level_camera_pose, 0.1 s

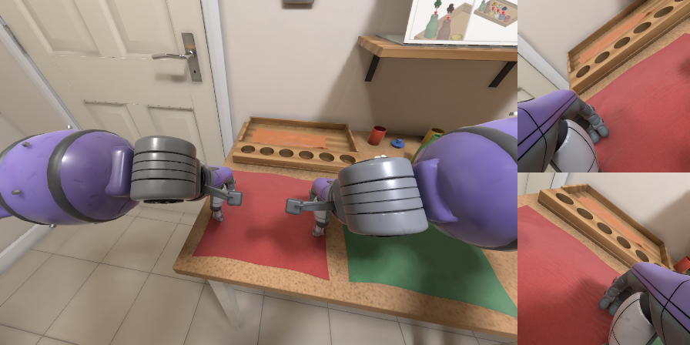R 124 340 229, 0 100 0, 16 0 99, 50, tips 15 14 124, 21 79 125, 4 80 125, -13 80 122. L -79 339 264, 0 100 1, -16 1 -99, 50, tips 15 -15 124, 21 -79 126, 4 -79 126, -13 -80 122. Base. Head 8 42. Camera 360, 0 67 74, 100 0 0
R531585307500600500516500599050t500500500i500500500m500500500r500500500 L480585316500600501484501401050t500500500i500500500m500500500r500500500 B500500500 E500500

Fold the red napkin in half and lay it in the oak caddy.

R531585307500600500516500599052t500499500r500501500 L480585316500600501484501401052t500501500i500499500m500499500r500499500
